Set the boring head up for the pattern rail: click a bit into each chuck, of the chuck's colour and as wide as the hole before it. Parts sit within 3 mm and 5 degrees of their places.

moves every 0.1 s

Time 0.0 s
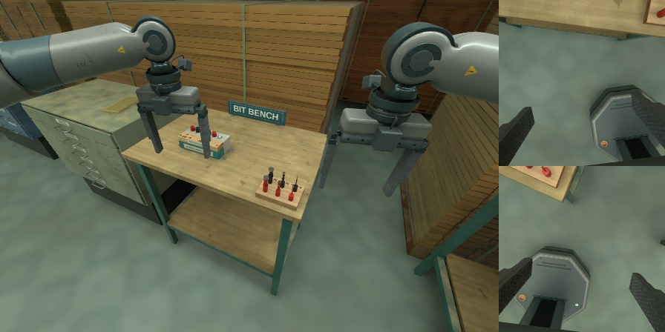C540 R558583331500600500598500482128e634529295 L455583365500600500598500482128e380529327

R500499499 L500499499
B503501498
B509504494
B519509488
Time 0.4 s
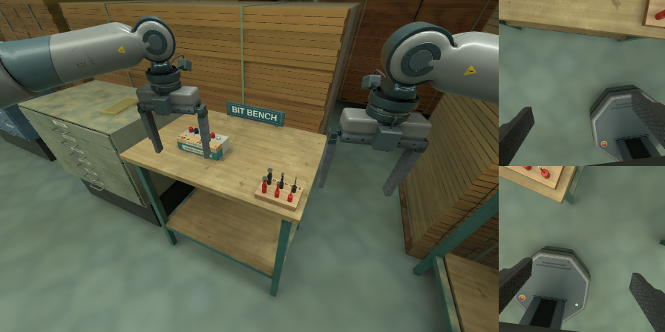C540 R558583331500600500598500482128e634529296 L455583365500600500598500482128e380529328

B529513482
B537516477
B543518473
B548520470
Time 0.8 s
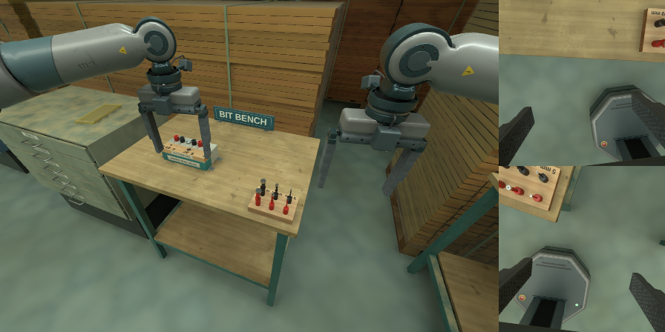C540 R558583331500600500598500482128e633529294 L455584365501600499598499482128e380529323

B551522468
B552522467
B552522467
B549521469
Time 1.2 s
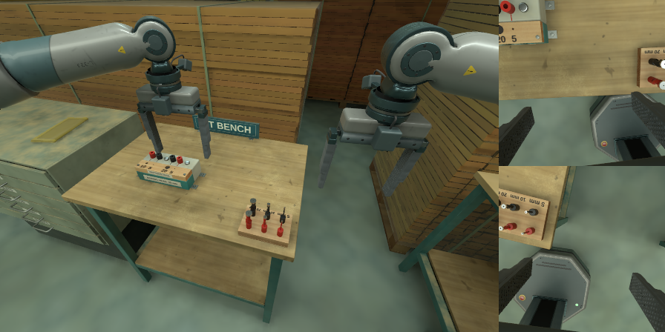C540 R558583331500600500598500482128e634529294 L455583365501600500598499482128e380529322

B545519471
B539516475
B531513480
B522510486
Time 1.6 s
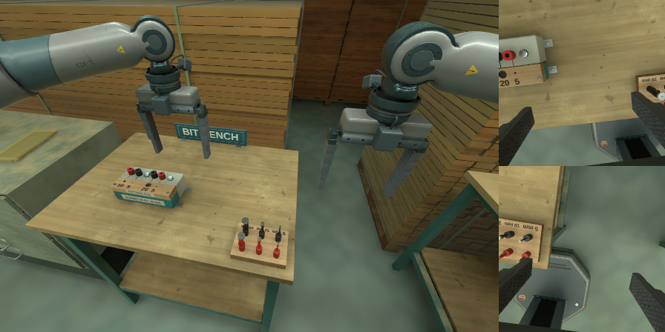C540 R558583330500600499598500482128e634528293 L455583364500600499598499482128e380529323

B512506492
hold
hold
hold
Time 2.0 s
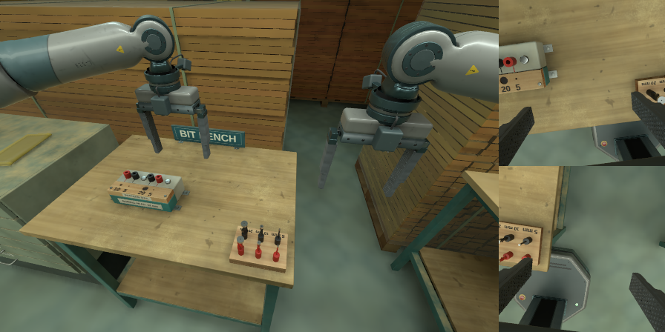C540 R558582331500600500598500482128e634528295 L455583364501600500598499482128e380529327

hold
hold
hold
hold
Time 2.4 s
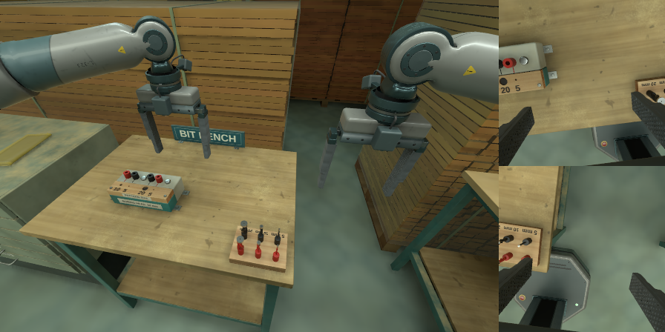C540 R558583331500600499598500482128e634529295 L455583365500600499598499482128e380529326

hold
hold
hold
hold
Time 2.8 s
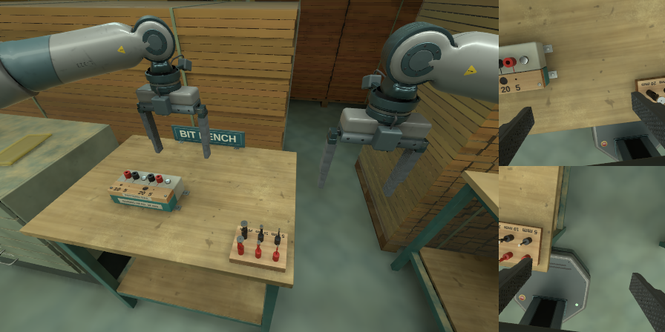C540 R558583331500600500598500482128e634529295 L455583365500600500598499482128e380529327

R507499498 L506500495500492500488
R513499496 L513501489500484500476
R519499495 L522501481500478500500
R521499494 L530502475500477500488
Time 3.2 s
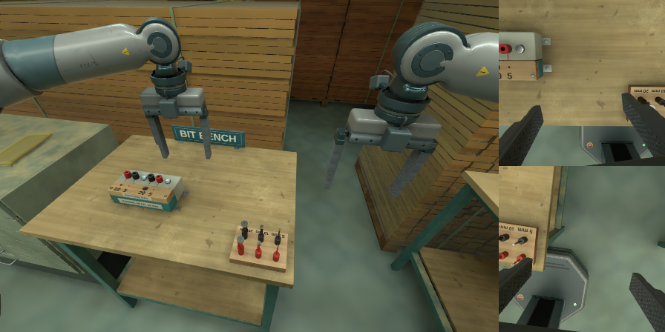C540 R561583330500600500598500482128e636529293 L459584362501600500600499497104e382528327

R521499495 L536503471500476500500
R520499495 L539504469500476500488e525488512
R520500496 L540504468500476500500
R520500495 L540505467500476500488
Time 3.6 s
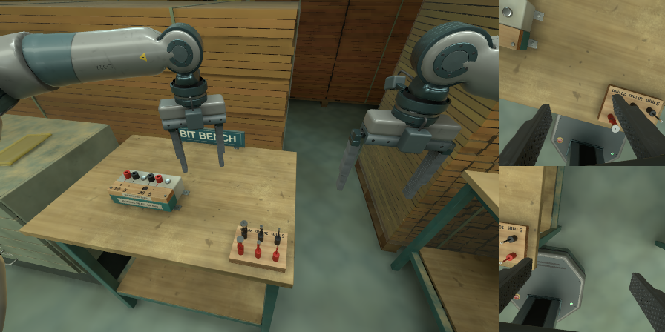C540 R569583329500600500598500482128e641531288 L473585351500600500596500528068e389525331

R520499495 L540506466500476500500
R520499495 L540508467500476500488
R519499495 L539510467500475499500e536490513
R519499495 L539512468500475499488e536489512
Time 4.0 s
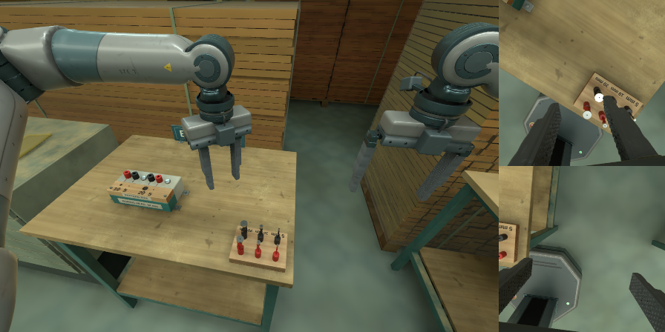C540 R575583328499600500598501482128e645533283 L486588341500600500584500554044e400521336

R519499495 L538515469500476499500
R520499495 L536518470500476499488
R520499496e510503486 L534523472500476499500
R519499496e509501486 L531529474500476499500
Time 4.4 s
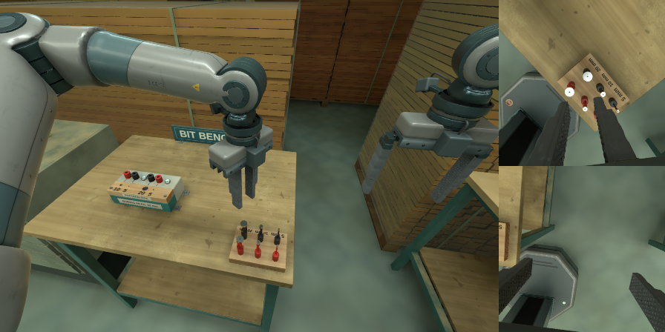C540 R582583327499600500598501482128e648534278 L498595331500600500566500575032e413518340

R519499496 L526536478499476500500
R518499495 L520541482500475500500
R519499496 L515542486500475499500
R518499496 L511539489500476499500e519518509
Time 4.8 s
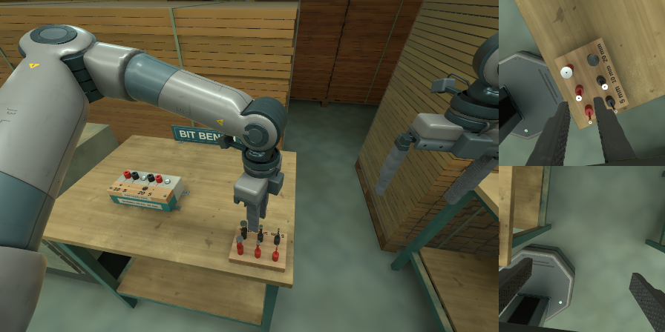C540 R588583326499600500598501482128e652535273 L505607326499600500545500589032e425522344

R518499496 L508531491500476499500e516513506
R517499495 L505522494500477499500
R512499496 L503512496500484500500
L500505498500491500500
